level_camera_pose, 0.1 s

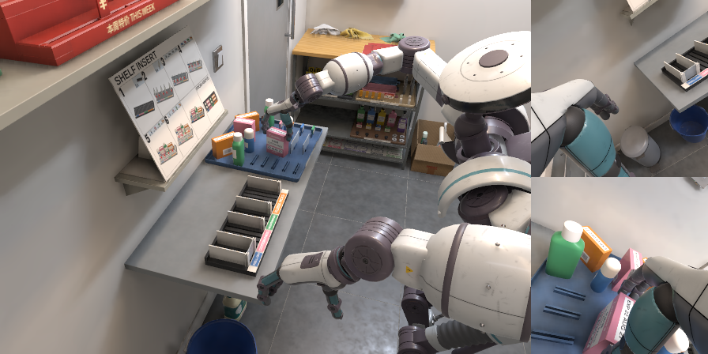R 48 871 1439, -1 100 0, -82 -1 57, 88, tips 21 5 153, 30 113 155, 6 113 154. L 75 710 512, 0 100 0, 95 0 -33, 119, tips 22 14 152, 30 -130 154, 6 -130 154. Base. Camera 972, 0 61 80, 100 0 0
R512718610499600500418499557088t500500500i500500500m500500500 L519678378500600500595500467119t500500500i500500500m500500500 B500500500

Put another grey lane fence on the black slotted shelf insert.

R512718610499600500418499557096t500495500i500503500m500503500
